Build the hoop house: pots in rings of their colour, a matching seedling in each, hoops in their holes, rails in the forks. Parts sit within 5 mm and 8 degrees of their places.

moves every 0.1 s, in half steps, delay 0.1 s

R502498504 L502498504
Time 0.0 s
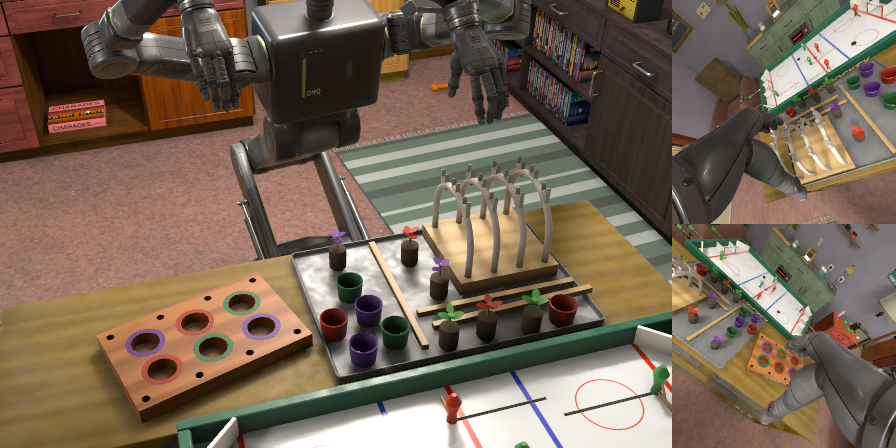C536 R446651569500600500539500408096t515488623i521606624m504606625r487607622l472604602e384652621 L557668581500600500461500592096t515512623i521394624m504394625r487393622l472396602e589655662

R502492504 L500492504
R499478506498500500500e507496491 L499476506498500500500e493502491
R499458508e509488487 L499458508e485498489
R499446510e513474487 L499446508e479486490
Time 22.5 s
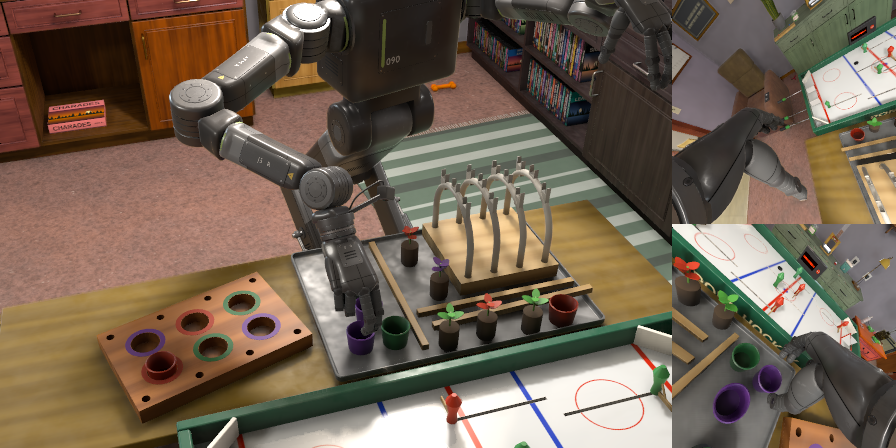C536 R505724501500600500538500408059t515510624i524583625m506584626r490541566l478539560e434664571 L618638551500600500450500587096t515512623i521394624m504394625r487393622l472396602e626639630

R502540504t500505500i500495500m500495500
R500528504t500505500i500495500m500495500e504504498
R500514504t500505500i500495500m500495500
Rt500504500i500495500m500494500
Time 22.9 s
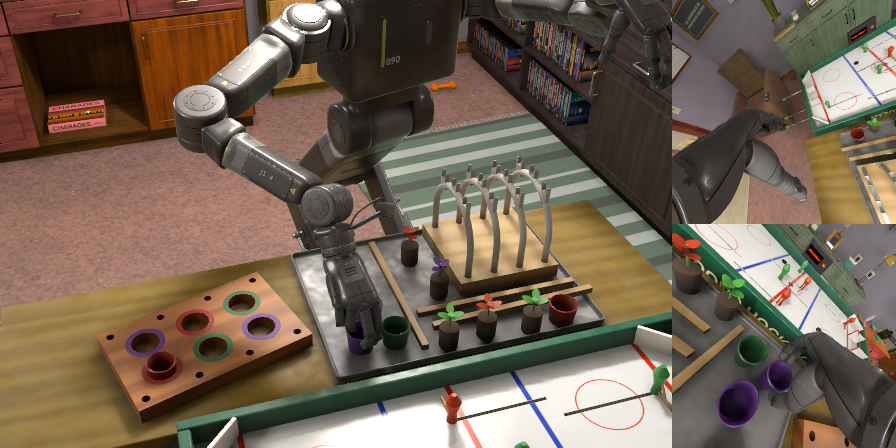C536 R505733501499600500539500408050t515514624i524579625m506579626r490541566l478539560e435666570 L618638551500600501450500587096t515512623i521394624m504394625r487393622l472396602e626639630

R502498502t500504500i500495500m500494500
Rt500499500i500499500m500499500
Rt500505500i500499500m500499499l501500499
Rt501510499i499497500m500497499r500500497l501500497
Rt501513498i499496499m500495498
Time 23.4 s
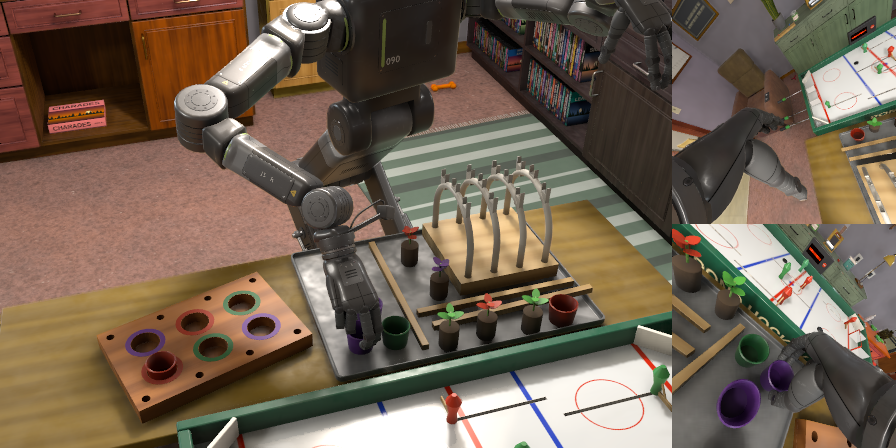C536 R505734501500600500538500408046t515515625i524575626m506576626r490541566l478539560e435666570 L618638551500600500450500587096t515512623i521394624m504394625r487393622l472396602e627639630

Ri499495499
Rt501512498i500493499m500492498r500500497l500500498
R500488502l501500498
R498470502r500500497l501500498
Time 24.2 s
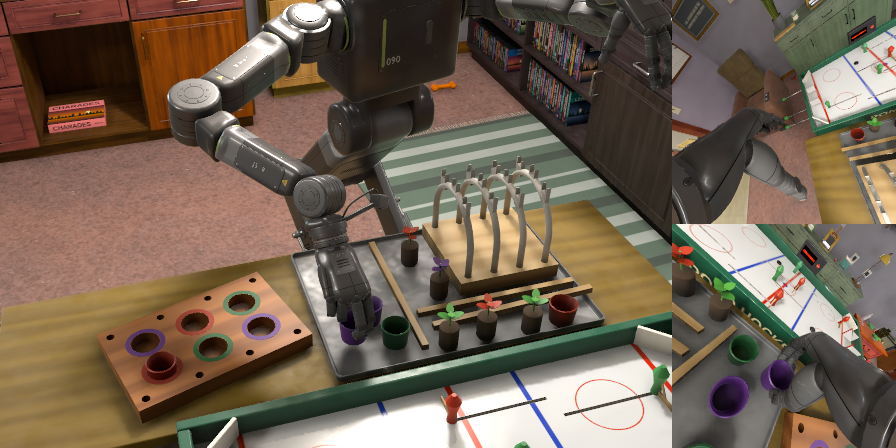C536 R500727500500600500536500407043t515517624i524575625m507575625r491540559l479540554e431663573 L618638551500600501450500587096t515512623i521394624m504394625r487393622l472396602e627639630

R388482500500518500500
R388488500500518500500
R388490500500518500500m500494499r500501499l500501498
R388490498500518500500
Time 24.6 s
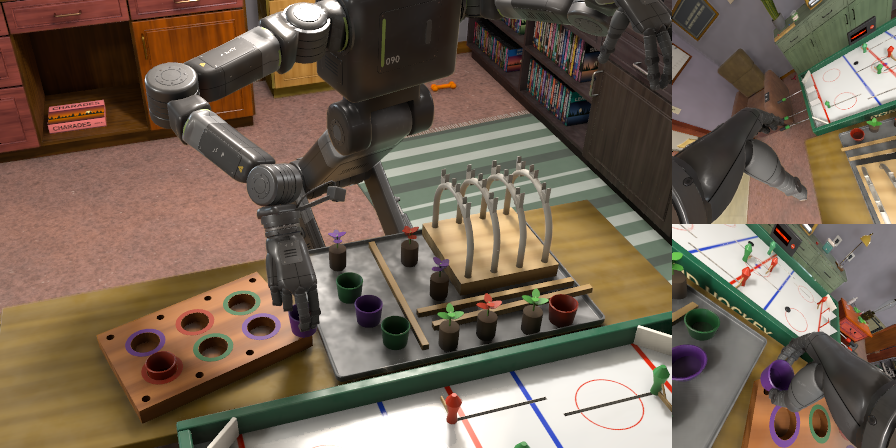C536 R478722500500600500525500403043t515517624i524575625m507575625r490541557l478541552e420659582 L618638551500600500450500587096t515512623i521394624m504394625r487393622l472396602e627639630

R386490500500518500500
R386490500500520500500
R388490500500520502500
R386490500500518502500
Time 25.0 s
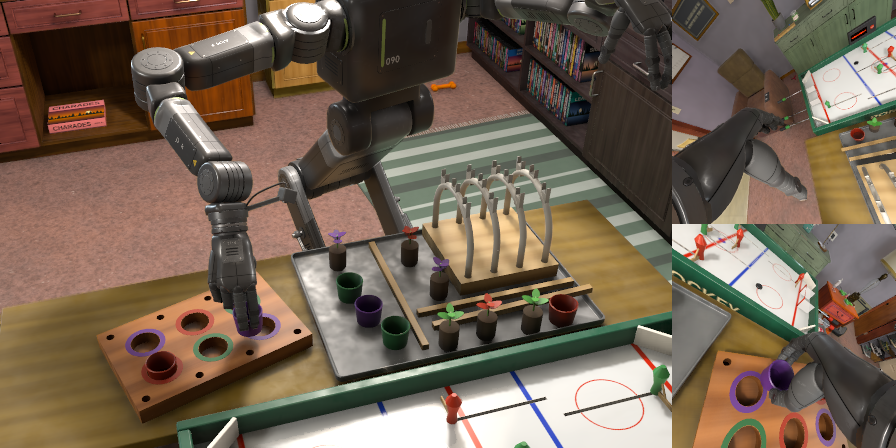C536 R455721499500600500512500401043t515517624i524575625m507575625r490542556l478542551e413655591 L618638551500600500450500587096t515512623i521394624m504394625r487393622l472396602e627639630

R386490500500518500500
R386490500498518500500
R390496500498518502500
R396506501500518502500
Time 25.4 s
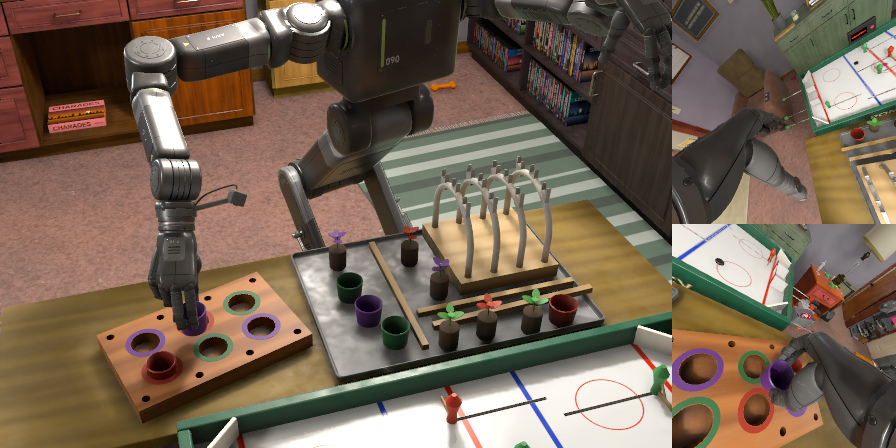C536 R431720499500600500498500400043t515517624i524575625m507575625r490542556l478542551e409652597 L618638551500600500450500587096t515512623i521394624m504394625r487393622l472396602e627639630

R414516500500514500500
R446524501500510500500
R472522501
R492510501
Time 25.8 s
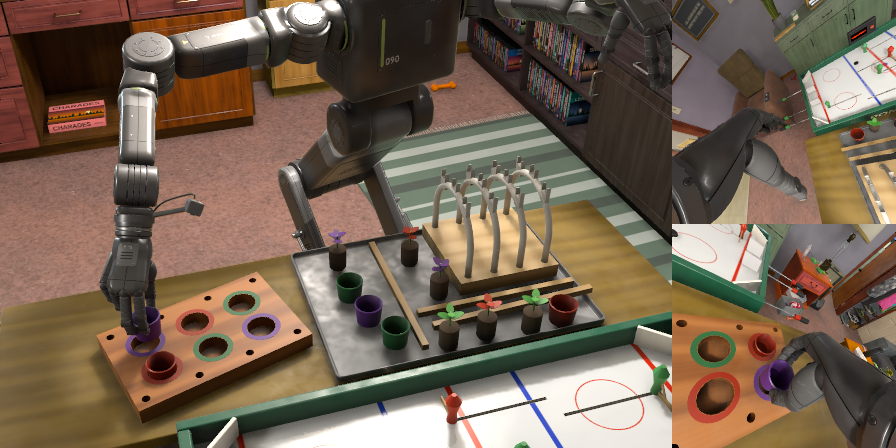C536 R413723499500600500488500401043t515517624i524575625m507575625r490542556l478542551e409652598 L618638551500600500450500587096t515512623i521394624m504394625r487393622l472396602e627639630

hold
hold
R502506502
R502514502
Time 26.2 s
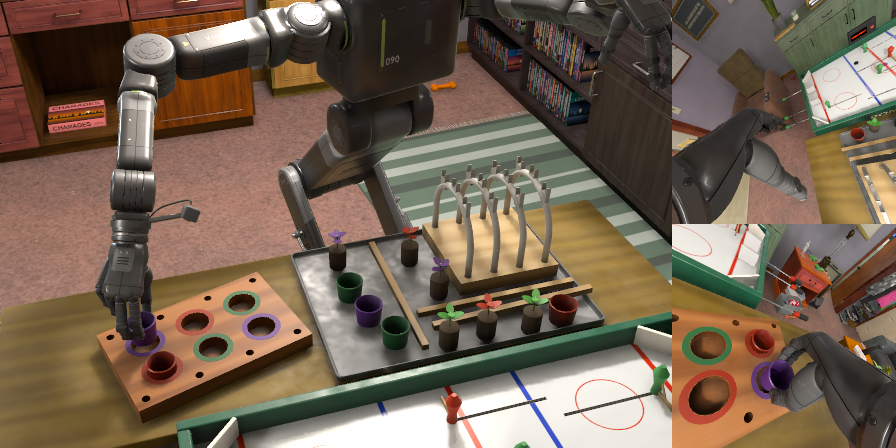C536 R412725498500600500488500401043t515517624i524575625m507575625r490542556l478542551e409652597 L618638551500600500450500587096t515512623i521394624m504394625r487393622l472396602e627639630

R502522502
R502522502
R502524502
R502522502
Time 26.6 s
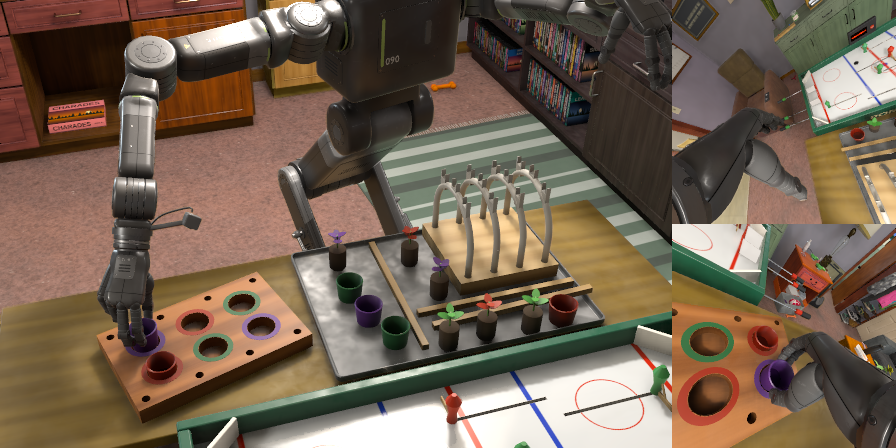C536 R412729498500600500488500401043t515517624i524575625m507575625r490542556l478542551e410653596 L618638551500600500450500587096t515512623i521394624m504394625r487393622l472396602e627639630

R502512502
hold
hold
R502496502
hold
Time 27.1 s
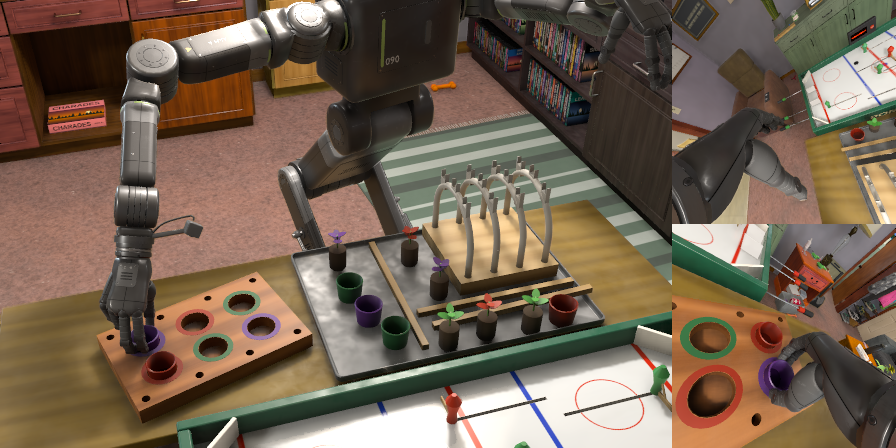C536 R412733498500600500488500401043t515517624i524575625m507575625r490542556l478542551e410654595 L618638551500600500450500587096t515512623i521394624m504394625r487393622l472396602e627639630

Rt500506499i500497499m500497499
R500498502t499500500i500499500m500499500
Rt500499500i500501500m500501500
R502498504t500499500i500502500m500502500
Rt500499500i500503500m500503500
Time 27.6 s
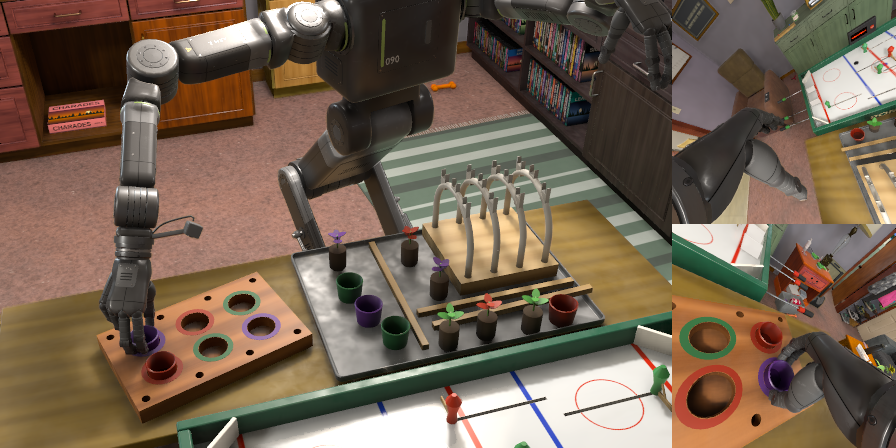C536 R412733498500600500488500401046t515515624i524575625m507576626r490542556l478542551e410654595 L618638551500600500450500587096t515512623i521394624m504394625r487393622l472396602e627639630

Rt500498500i500503500m500503500
R502486502t500497500i500503500m500503500
R502468502t500499500i500503500r500500503l500498504
R522452502500498500500r500499504l500499503
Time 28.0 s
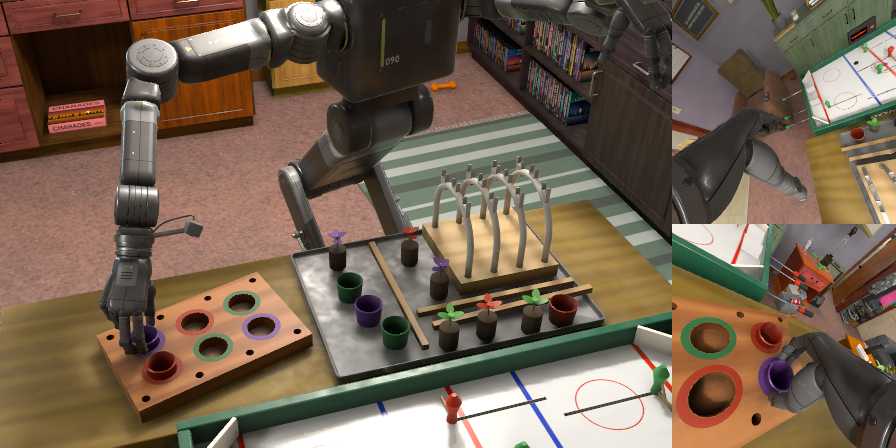C536 R412731498500600500488500401051t515513624i524579625m507580626r490542556l478542551e410654595 L618638551500600501450500587096t515512623i521394624m504394625r487393622l472396602e627639630

R554444507500496500500r500498507l501498506
R588450508500494500500t500497500i499504500m500504500
R608464508500494500500r500499504l500500503
R616480507500492500500r500500502l500500502
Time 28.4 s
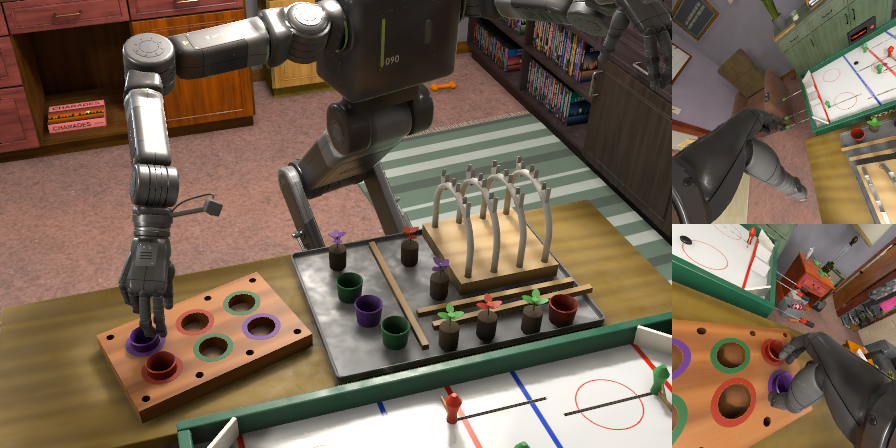C536 R424722499500600500491500400055t515512624i524582625m507582626r490540563l479540557e409652597 L618638551500600500450500587096t515512623i521394624m504394625r487393622l472396602e627639630

R620488507500492500500r500500502l500500502
R620492507500492498500r500500502
R620492509500492498500
R620492509500490500500
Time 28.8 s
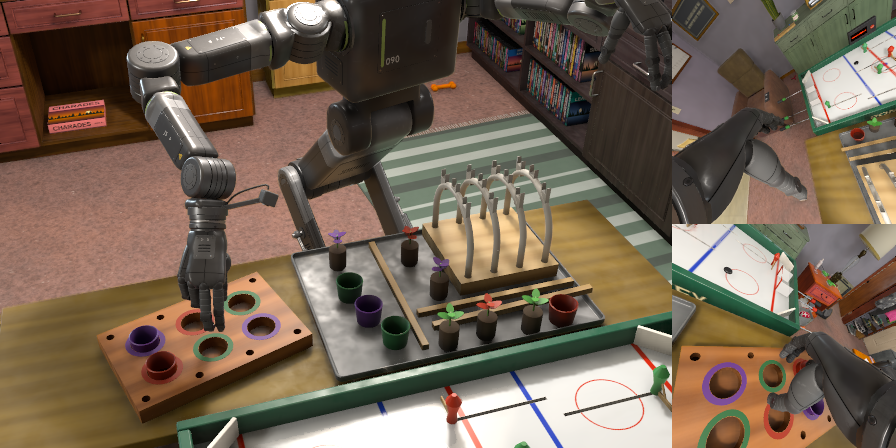C536 R449720500500600500496500400059t515510624i523584625m507584626r490540566l478540559e411654593 L618638551500600501450500587096t515512623i521394624m504394625r487393622l472396602e627639630

R622490509500490500500l501499501
R620490509500492500500
R618492509500492500500
R618492509500492500500e551518448
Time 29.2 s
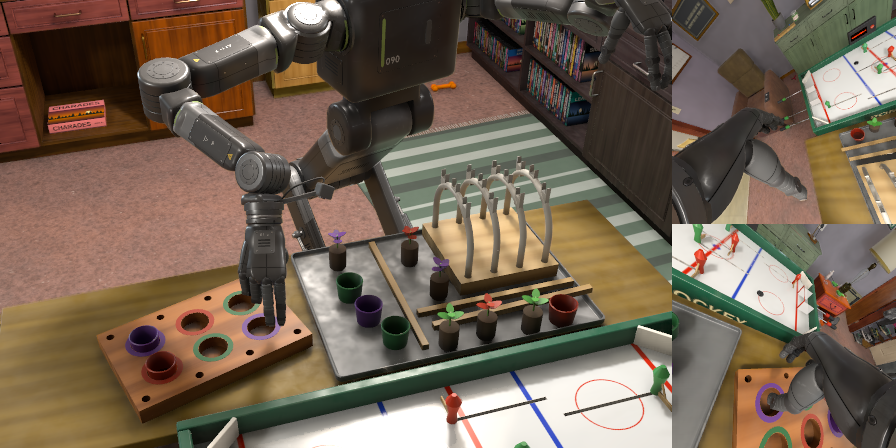C536 R470719501500600500501500400059t515510624i523584625m507584626r490540566l479539560e418659585 L618638551500600501450500587096t515512623i521394624m504394625r487393622l472396602e627639630

R618492509500492500500
R618490507500492500500
R620496509500492500500
R616500509500492500500
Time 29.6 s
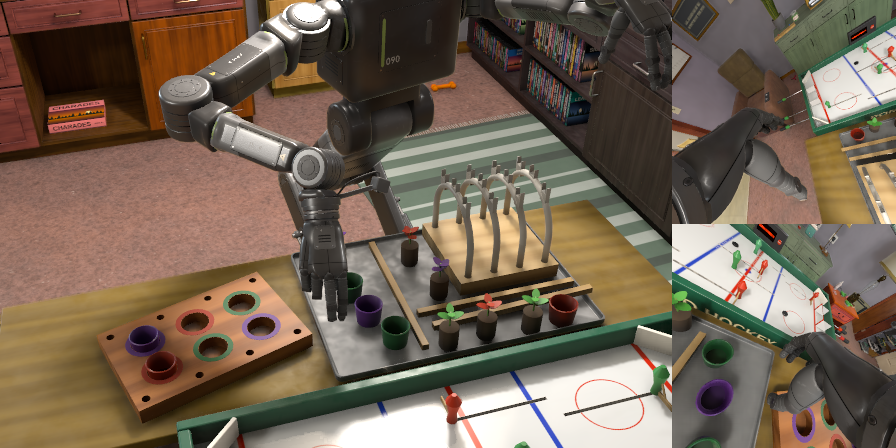C536 R497718502500600500508500400059t515510624i523584625m507584626r490540566l479539560e429663574 L618638551500600500450500587096t515512623i521394624m504394625r487393622l472396602e627639630

R612506508500492500500
R592514506498492500500
R562524506e544514480
R530522505
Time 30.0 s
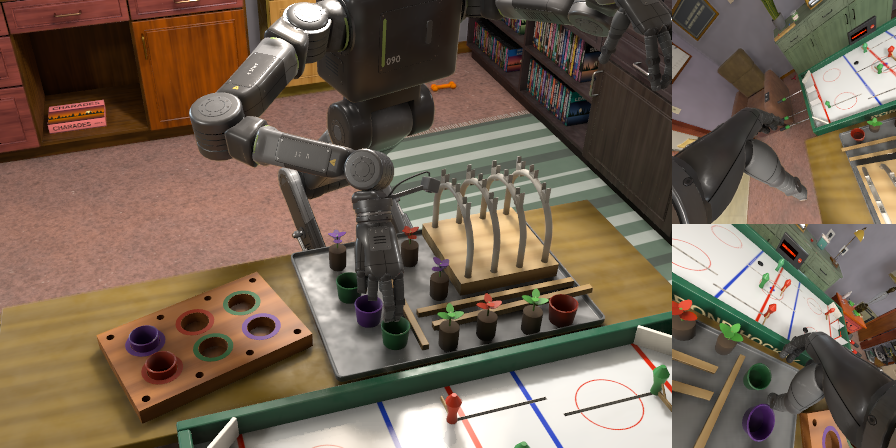C536 R518720503499600500513500401059t515510624i523584625m507584626r490540566l479539560e444668566 L618638551500600501450500587096t515512623i521394624m504394625r487393622l472396602e627639630

R512510503
hold
hold
hold
R500510502
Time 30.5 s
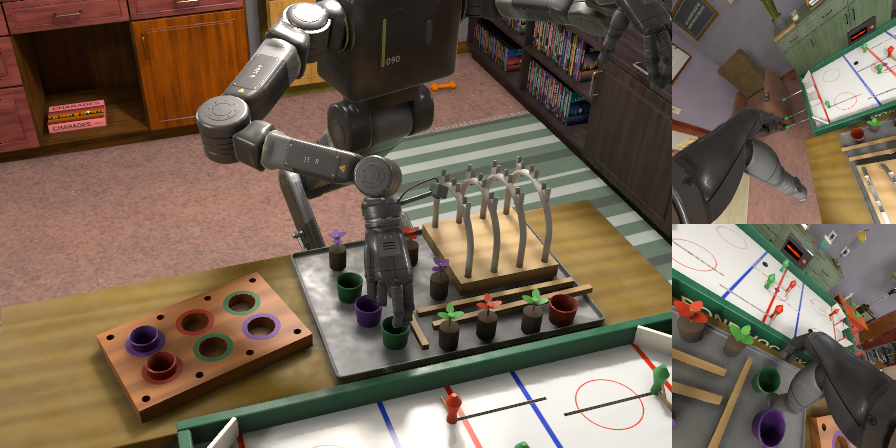C536 R521723503500600500513500401059t515510624i523584625m507584626r490540566l479539560e447669564 L618638551500600500450500587096t515512623i521394624m504394625r487393622l472396602e626639630

R500524502t500501500m500499500
R500538504i500499500
R500542504t500503500i500497500m500497500
R500538502500500500500t500505500i500495500m500495500
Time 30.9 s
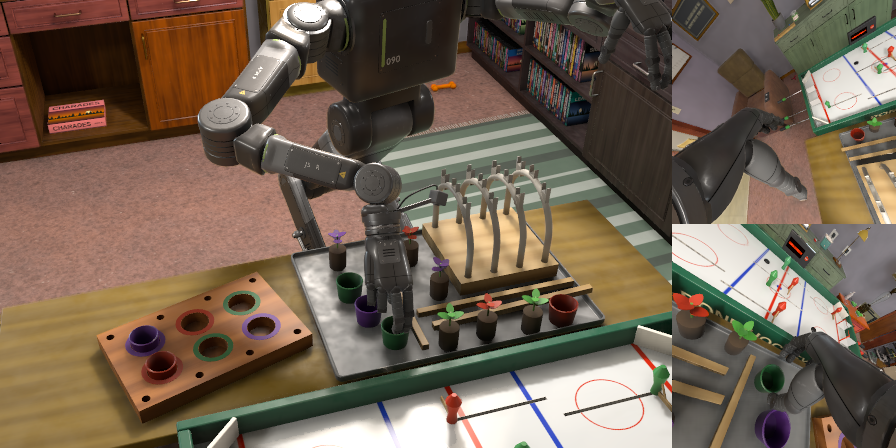C536 R521727503500600500514500401058t515510624i523584625m507584626r490540566l479539560e447671565 L618638551500600500450500587096t515512623i521394624m504394625r487393622l472396602e626639630

R502528502i500495500m500495500
R502514502t500504500i500495500m500495500
Rt500504500i500495500m500494500
Rt500504500i500495500m500494500
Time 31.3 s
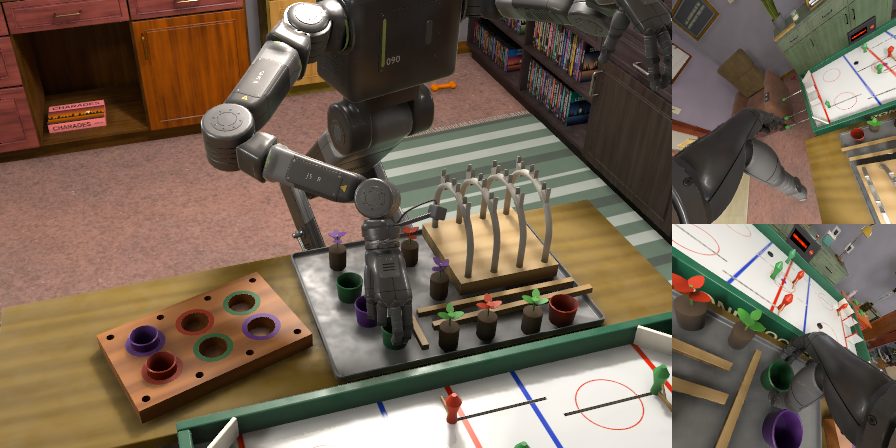C536 R521734503500600500514500401049t515515624i523579625m507579626r490540566l479539560e448673565 L618638551500600501450500587096t515512623i521394624m504394625r487393622l472396602e626639630

Rt500499500i500495500m500499500
Rt500501500i501500500m500499499
Rt501506500i500499500m499497499r500500499l500500499
Rt501512498i500498499m499495498r500500497l500500498
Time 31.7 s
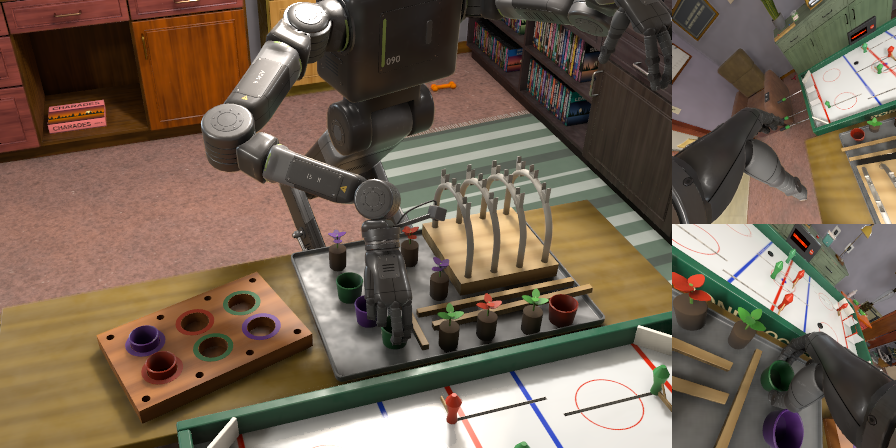C536 R521734503500600500514500401046t515514624i524574626m507576626r490540566l479539560e448673565 L618638551500600500450500587096t515512623i521394624m504394625r487393622l472396602e626639630

Rt501513498i499495499m500494499l501500497
Ri499494499r500500497
R500486502i499493499m500492498r500500497l501501497
R498470502r500500497
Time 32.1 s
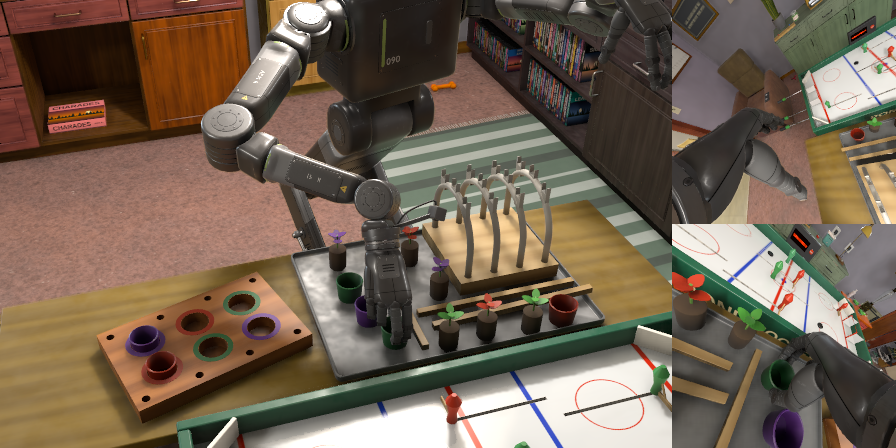C536 R521734503500600500514500401043t515517624i524575625m506575625r490540564l479539557e448673565 L618638551500600500450500587096t515512623i521394624m504394625r487393622l472396602e626639630

R482454500500502500500r500500497l500500498
R452448498500504500500r500500497l500500498
R420452495500506500500
R400466491500510500500t500512499m500494499r500501497l500501498e435466530
